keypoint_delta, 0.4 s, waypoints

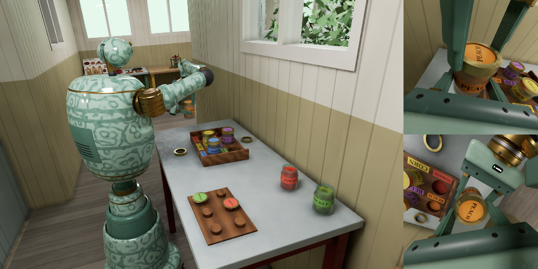R -111 433 1521, 0 100 0, -80 0 60, 70. L -110 492 1522, 92 35 19, 21 0 -98, 67. Base. Camera 662, -2 40 92, 100 6 0

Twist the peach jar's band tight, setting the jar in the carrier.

R499500501496499503506499496 L499500501499499511503499488 B488462533
